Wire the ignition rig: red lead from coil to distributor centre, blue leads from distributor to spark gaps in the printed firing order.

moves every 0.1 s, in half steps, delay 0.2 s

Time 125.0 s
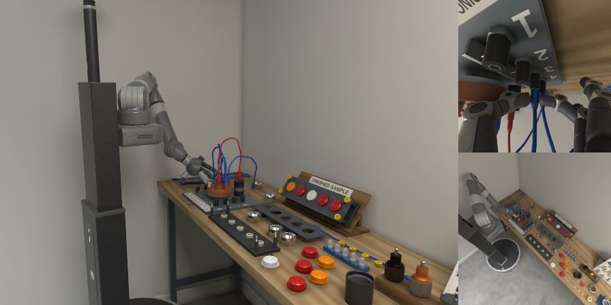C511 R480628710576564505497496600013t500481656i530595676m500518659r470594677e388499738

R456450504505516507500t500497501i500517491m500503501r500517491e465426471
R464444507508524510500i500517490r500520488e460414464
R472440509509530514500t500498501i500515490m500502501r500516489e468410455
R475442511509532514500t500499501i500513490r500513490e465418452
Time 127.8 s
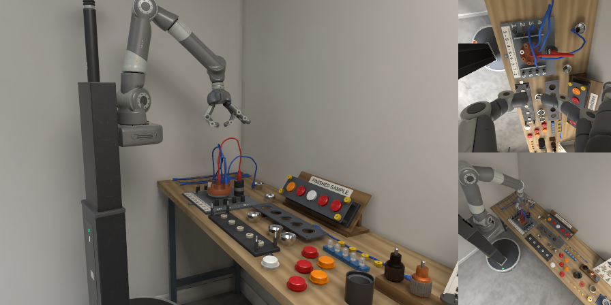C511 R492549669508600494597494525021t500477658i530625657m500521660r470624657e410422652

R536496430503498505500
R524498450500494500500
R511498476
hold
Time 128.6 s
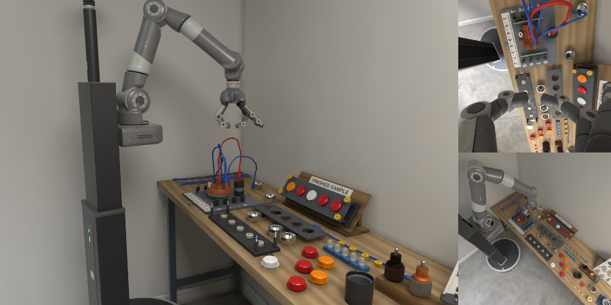C511 R504548647500600500597500523021t500477658i530625657m500521660r470624657e421425656

B500500489
B500500483
B500500477
R500500498 B500500471
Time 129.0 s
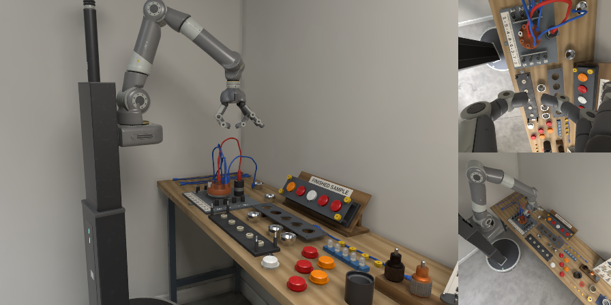C511 R504548645500600500598500522021t500477658i530625657m500521660r470624657e421425655

B500500465
B500500459
B500500454
B500500449
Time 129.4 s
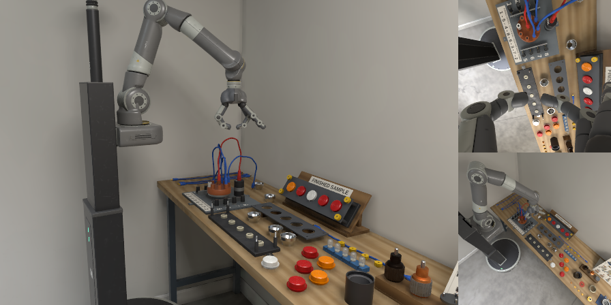C511 R504548635500600500599500513021t500477658i530625657m500521660r470624657e423425652

R498500498 B500500444
B501500439
B501500435
B500500432
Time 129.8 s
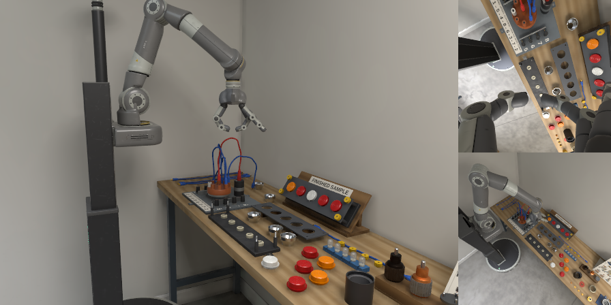C511 R503548616500600500600500498021t500477658i530625657m500521660r470624657e425425645

B500500428
B500500426
B500500423
B500500421
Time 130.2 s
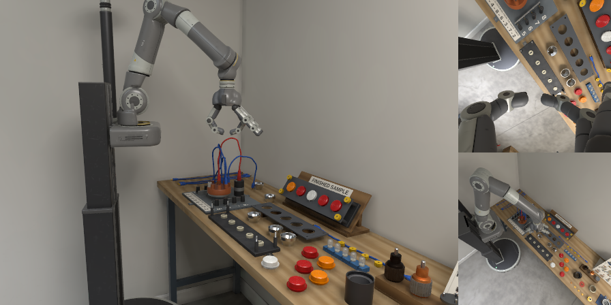C511 R496548591500600500597500477021t500477658i530625657m500521660r470624657e426425636

B501500419
B501500418
B500500417
B500500416
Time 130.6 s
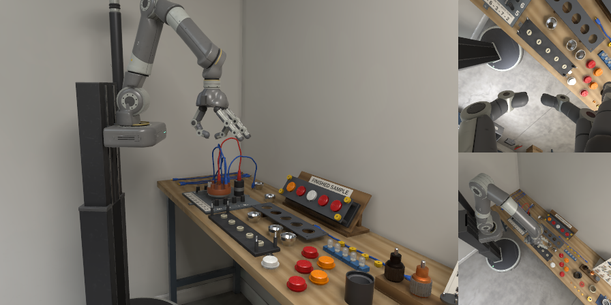C511 R482548565500600500589500454021t500477658i530625657m500521660r470624657e426425626

B500500417
B500500418
B501500419
B501500420
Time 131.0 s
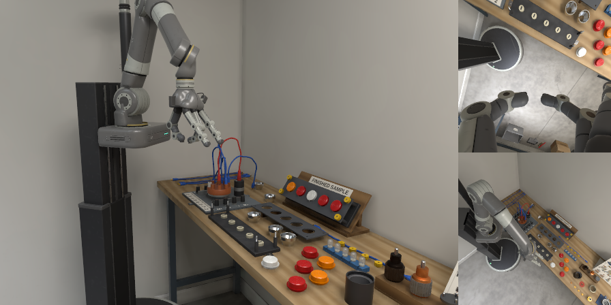C511 R461548542500600500574500433021t500477658i530625657m500521660r470624657e422425615

B500500421
B500500425
B500500429
B500500431
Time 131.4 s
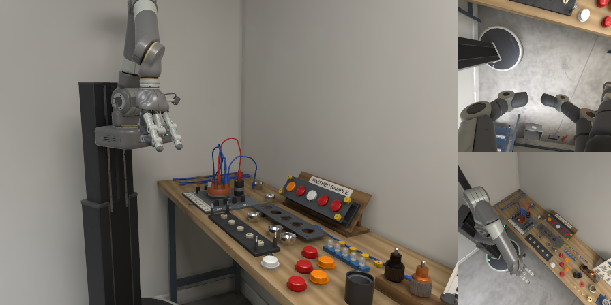C511 R436548525500600500555500416021t500477658i530625657m500521660r470624657e416425606

B500500435
B501500439
B501501444
B500501448
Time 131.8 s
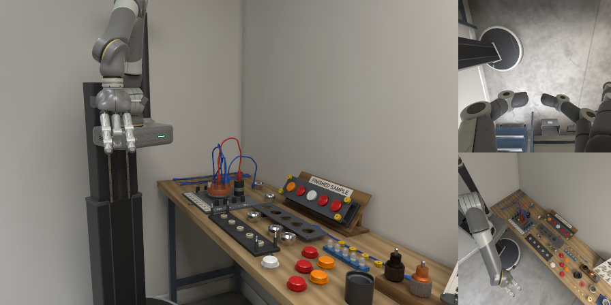C511 R411548517500600500536500407021t500477658i530625657m500521660r470624657e409425600

B500501453
B500501459
B500501465
R502500498 B500501470
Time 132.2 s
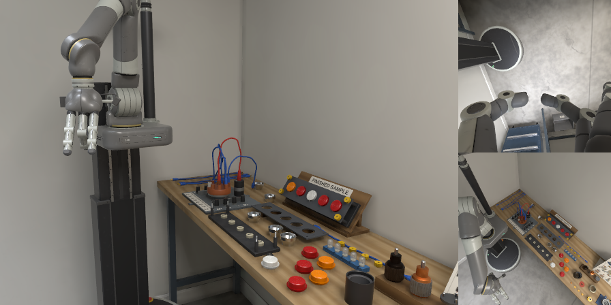C511 R391548514500600500520500402021t500477658i530625657m500521660r470624657e403425596

B500501476
R502500500 B500501482
B501501489
B501501494
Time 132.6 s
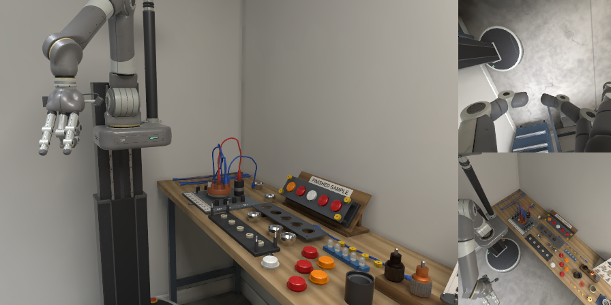C511 R380548513500600500511500401021t500477658i530625657m500521660r470624657e399425594

B503501498
B508501500
B516501500
B525500497
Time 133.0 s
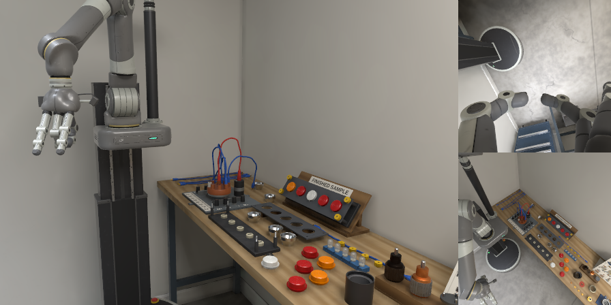C511 R377548513500600500508500400021t500477658i530625657m500521660r470624657e399425594

B532500494
B538500494
B545500494
B551499493
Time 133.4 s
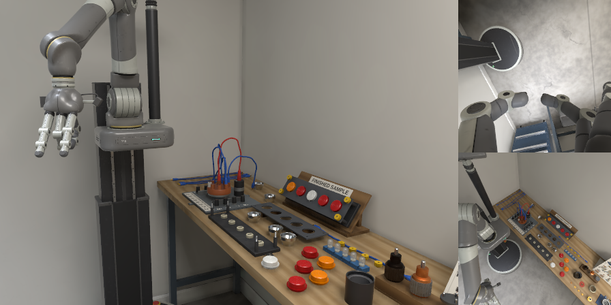C511 R384548504500600500510500400021t500477658i530625657m500521660r470624657e404425585

B556499493
B560499496
B564499497
B566499497
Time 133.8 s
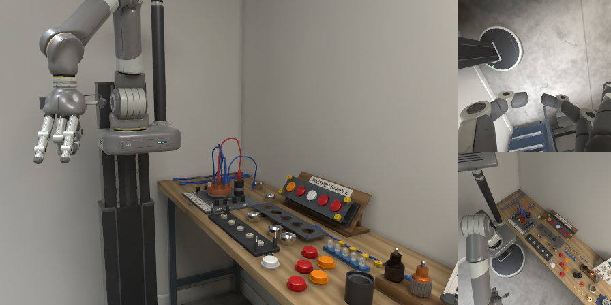C511 R393548485500600500509500400021t500477658i530625657m500521660r470624657e414425565

B568499498
B569499498
B570499499
B569499500
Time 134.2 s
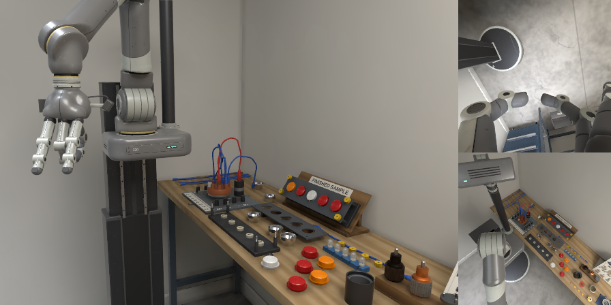C511 R406548458500600500509500400021t500477658i530625657m500521660r470624657e427425539

B567499501
B565499501
B561499502
B557499502
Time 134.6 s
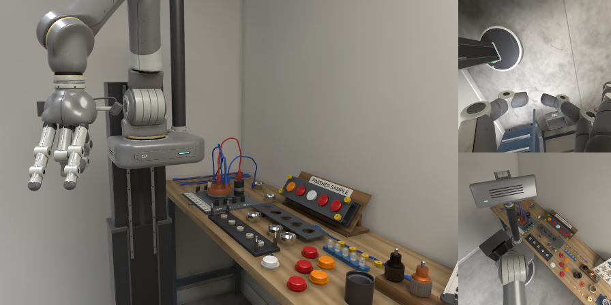C511 R420548431500600500508500400021t500477658i530625657m500521660r470624657e441425512

B552499502
B546499502
B540500502
B533500502
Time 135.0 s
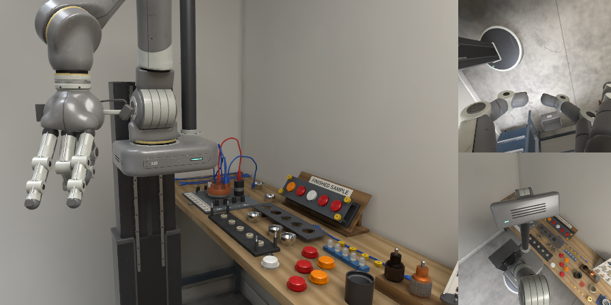C511 R431548408500600500508500400021t500477658i530625657m500521660r470624657e453425489

B526500501
B518500500
B511500500
B504500501
